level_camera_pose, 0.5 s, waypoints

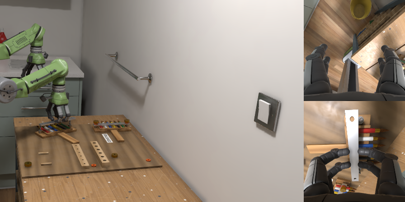R -379 635 1732, 0 100 0, -71 0 71, 16, tips 19 -17 130, 18 15 130, -18 16 130, -18 -17 130. L -567 523 2033, 0 100 0, 90 0 -44, 126, tips 18 74 147, 18 -74 147, -18 -74 147, -18 74 147. Base. Camera 701, 3 27 96, 100 -9 0
R405659683500600500429500571016t500500500i500500500m500500500r500500500 L358631758500600500590500456126t500500500i500500500m500500500r500500500 B500500500

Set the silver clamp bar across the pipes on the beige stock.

R402661686500600500431500572002t500508496i500486492m500486492r500516491
